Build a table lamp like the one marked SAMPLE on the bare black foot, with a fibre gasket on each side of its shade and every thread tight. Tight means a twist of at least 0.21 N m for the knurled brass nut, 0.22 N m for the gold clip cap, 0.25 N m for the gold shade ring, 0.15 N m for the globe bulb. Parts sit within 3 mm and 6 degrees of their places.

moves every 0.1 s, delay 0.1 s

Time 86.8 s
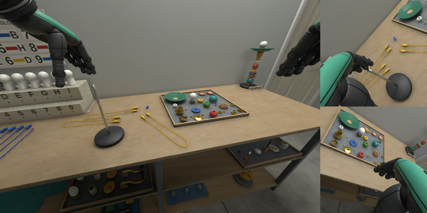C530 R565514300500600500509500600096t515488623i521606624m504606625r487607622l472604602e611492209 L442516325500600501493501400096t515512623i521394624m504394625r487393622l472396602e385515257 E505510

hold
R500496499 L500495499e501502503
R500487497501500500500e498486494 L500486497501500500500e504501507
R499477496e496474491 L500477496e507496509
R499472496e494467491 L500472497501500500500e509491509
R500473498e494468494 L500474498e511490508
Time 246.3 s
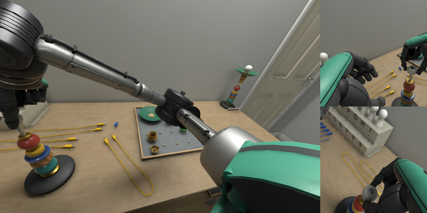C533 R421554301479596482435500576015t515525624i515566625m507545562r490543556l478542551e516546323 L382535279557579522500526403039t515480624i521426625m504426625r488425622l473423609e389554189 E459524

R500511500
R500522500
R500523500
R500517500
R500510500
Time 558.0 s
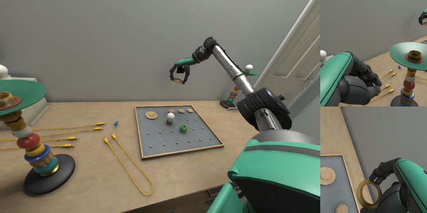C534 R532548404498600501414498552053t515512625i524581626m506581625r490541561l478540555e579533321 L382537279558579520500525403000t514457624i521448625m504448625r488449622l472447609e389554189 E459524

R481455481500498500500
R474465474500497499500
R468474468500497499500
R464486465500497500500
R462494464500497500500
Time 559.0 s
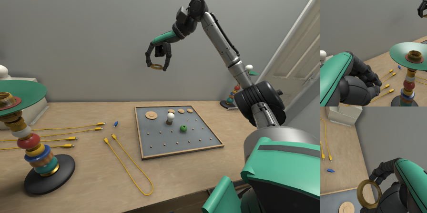C534 R496531370498600501409498542053t515512625i524581626m506581625r490541561l478540555e575531323 L382537280558579520500525403000t514457623i521448625m504448625r488449622l472447609e389554189 E459524

R461500463499496500500
R461499463499497500500
R461499463500497500500
R462499463500496501500
R462499463500496501500e478494506
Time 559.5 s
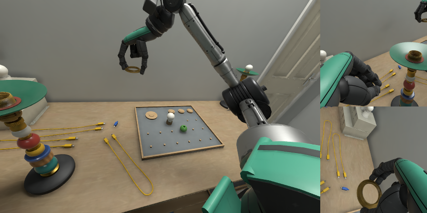C534 R477531352498600501407498537053t515512625i524581626m506581625r490541561l478540555e567531326 L382537280558579520500525403000t514457623i521448625m504448625r488449622l472447609e389554189 E459524

R461500463500497500500e474494506
R461500463500497500500e469495506
R461500463500496500500e467496505
R461499464500496500500e466494503
R461499464500497500500
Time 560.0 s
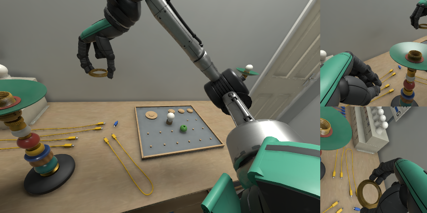C534 R456531332498600501405498530053t515512625i524581626m506581625r490541561l478540555e552528329 L382537279558579520500525403000t514457623i521448625m504448625r488449622l472447609e389554189 E459524

R462500463500497501500
R462501463500497501500
R461502463500497501500
R461503463500496500500
R463505464500496500500e464492490
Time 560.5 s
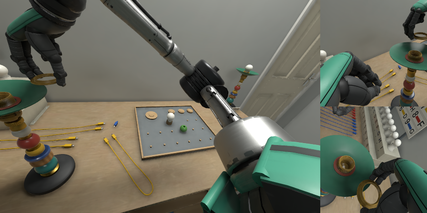C534 R432532311498600501403498524053t515512625i524581626m506581625r490541561l478540555e527525327 L382537280558579520500525403000t514457623i521448625m504448625r488449622l472447609e389554189 E459524

R469507470
R477508478500498501500
R488505488
hold
hold
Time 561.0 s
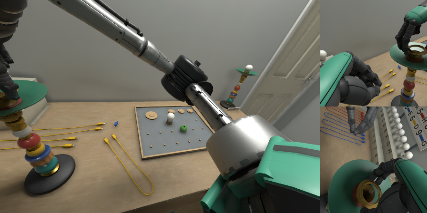C534 R422535301498600501402498521053t515512625i524581626m506581625r490541561l478540555e518523324 L382537280558579520500525403000t514457623i521448625m504448625r488449622l472447609e389554189 E459524

hold
R498502499
R496505499
hold
hold
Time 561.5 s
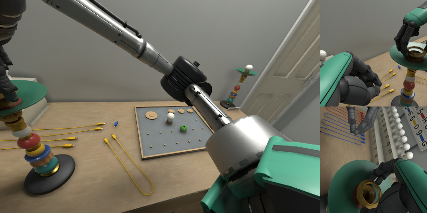C534 R421536301498600501402498521053t515512625i524581626m506581625r490541561l478540555e517524324 L382537280558579520500525403000t514457623i521448625m504448625r488449622l472447609e389554189 E459524

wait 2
R500500499
R500502499
R500504499
R500504500
R501503500
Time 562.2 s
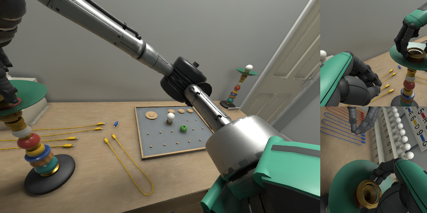C534 R421537301498600501402498520053t515512625i524581626m506581625r490541561l478540555e517525324 L382537280558579520500525403000t514457623i521448625m504448625r488449622l472447609e389554189 E459524

R501502500
hold
R500501500 Lt501498499
hold
R500500500
R501498500
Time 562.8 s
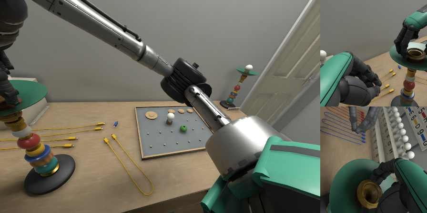C534 R421538301498600501402498521053t515512625i524581626m506580625r490541561l478540555e517525324 L382537280558579520500525403000t514458623i521448625m504448625r488449622l472447609e389554189 E459524

R501496500
R501496500
hold
R500499500
hold
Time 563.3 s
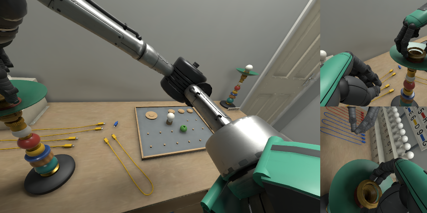C534 R421537301498600501402498521053t515512625i524581626m506581625r490541561l478540555e517525324 L382537280558579520500525403000t514458623i521448625m504448625r488449622l472447609e389554189 E459524

hold
R501500500498500502500
R501500501496500504500
R501500501496500504500
R501499501497500503500
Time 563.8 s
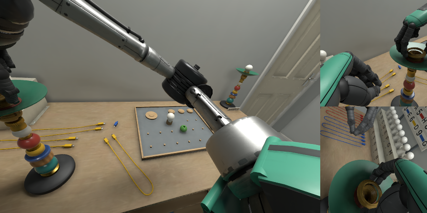C534 R421537301494600497402495521053t515512625i524581626m506581625r490541561l478540555e518526324 L382537280558579520500525403000t514458623i521448625m504448625r488449622l472447609e389554189 E459524

R501501500498500502500
R500503500
R500504500
R500504500
Lt501497500
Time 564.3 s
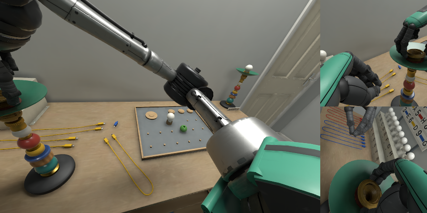C534 R421538301492600495402493521053t515512625i524581626m506580625r490541561l478540555e520528325 L382537280558579520500525403000t514458623i521448625m504448625r488449622l472447609e389554189 E459524

hold
hold
Lt501497499
R500500500500503500500
R501500500500515500500
R501500499500529500500
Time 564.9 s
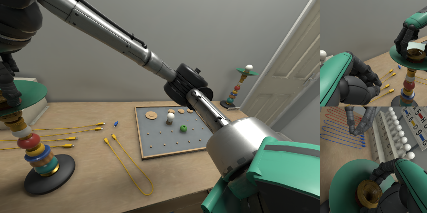C534 R421539301492600495403493522052t515513625i523580626m506580625r490541561l478540555e520528325 L382537280558579520500525403000t514457624i521448625m504448625r488449622l472447609e389554189 E459524

R500500498500539500500e487480492
R500500498500545500500
R500500498500548499500e472475481
R500501498500548499500e472465475
R499501498501548499500e475452466
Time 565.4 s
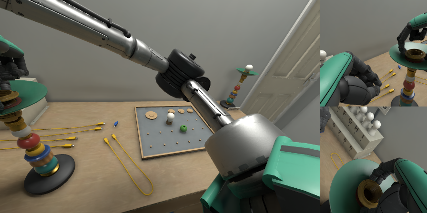C534 R421539301490600500441494580052t515513625i523580626m506580625r490541561l478540555e511519320 L382537280558579520500525403000t514457624i521448625m504448625r488449622l472447609e389554189 E459524

R500501498501548499500t500503500m500498500e475450458
R500500498501548499500t500503500i501497500m500497500e474456451
R499500499501547499500e470476453
R499500500501544499500t501504500i500497500
R499501499500538500500i499496500m500498500
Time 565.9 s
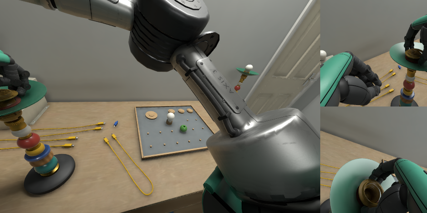C534 R421539301495600508524494597049t514515625i524579626m506578625r490541561l478540555e498498298 L382537280558579520500525403000t514457624i521448625m504448625r488449622l472447609e389554189 E459524

R499500499500523500500t502503500i499497500
Rt502500500i500498499m500499500r500500502l501499501 Lt501498499
Rl501499502
Rr500500503
R500500500i500499500l500500501
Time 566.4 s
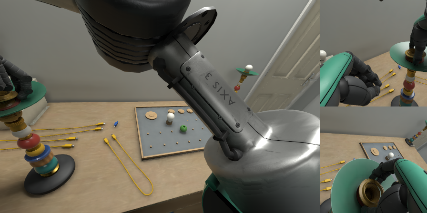C534 R421539300498600509557494582048t515515624i524579625m506578626r490541563l479539557e491495286 L382537280558579520500525403000t514458623i521448625m504448625r488449622l472447609e389554189 E459524

Rt500501500m500501500r500500499l500500499
Rt499500500i500501500
Rt500499500i500501500m500502500
Rt500498500i500502500m500502500
Rt500497500i500503500m500503500
Rt500496500m500503500
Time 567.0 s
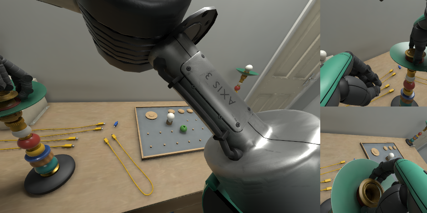C534 R421539301498600509557494582051t514514624i524581625m506580626r490541562l479539556e491495286 L382537280558579520500525403000t514458623i521448625m504448625r488449622l472447609e389554189 E459524

Rt500495500
hold
hold
hold
R500497500t500498500
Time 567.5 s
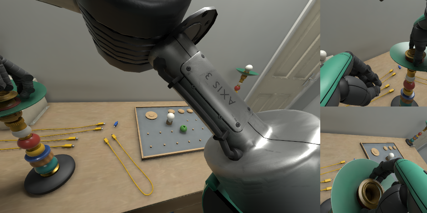C534 R421539301498600509557494582057t514510624i524583625m506582625r490541562l479539556e491495286 L382537280558579520500525403000t514458623i521448625m504448625r488449622l472447609e389554189 E459524

R500493500
Rt501500500m500501500r500500501l500500501
R501497500t500501500r500500502l500500502
Rt500502500i499500500
Rr500500502l500500502
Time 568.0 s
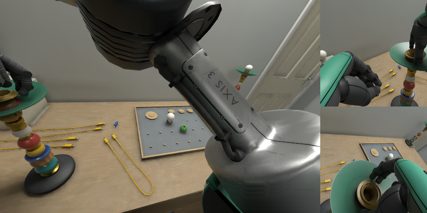C534 R421537301498600509557494582059t515509624i524583625m506583625r490540563l478539558e491494285 L382537280558579520500525403000t514458623i521448625m504448625r488449622l472447609e389554189 E459524

R500499500500499500500t500503500i499497500m500497500r500500502l501500502
R500495501496492498500t500505500i500495500m500495500
R500491502493481497500i500495500m500495500e509500516
R500493502494464497500t501500500i500495500m500495500e523498530
R500498501498449499500t501500500i500499500m500499500e538487534
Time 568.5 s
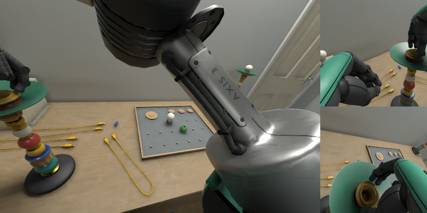C534 R421535301500600502539498592049t515514624i524578625m506578626r490541566l479539560e493494288 L382537280558579520500525403000t514458623i521448625m504448625r488449622l472447609e389554189 E459524

R501499500499442500500t500506500i500497500m500497499r500500499l500500499
R502498499499440500500t500502500m500497500r500500501l500499500
R501500499499440500500t500505500
R500500500499440501500t500504500i500497500m500498500r500499500l501500500e541520538
R500500501499439501500t500502500i500499500m500499500l500501500
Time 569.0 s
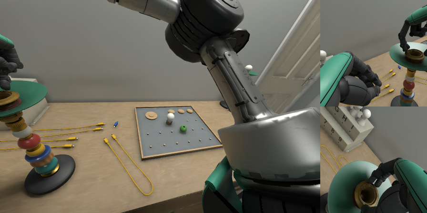C534 R420535301499600501429499571041t515519624i524574625m506574625r490540566l479539560e518496312 L382537280558579520500525403000t514458623i521448625m504448625r488449622l472447609e389554189 E459524

R501499500499440501500m500501500
R501499500499441500500m500501500e514533522
R500499500499442500500r500501500
R499499500498442500500
R499500500498442500500 Lt501497500
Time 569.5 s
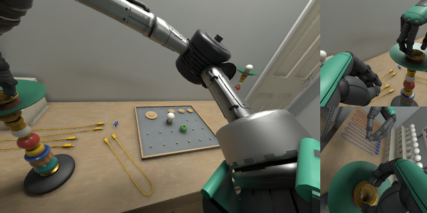C534 R421534301499600501402499481040t515519624i524574625m506575625r490540566l478539560e524509322 L382537279558579520500525403000t514458623i521448625m504448625r488449622l472447609e389554189 E459524

R499500501498441500500e461520490
R499500500498441500500e454508479 Lt501497499
R499500498498452500500
R500500498499468499500
R501500499500483499500
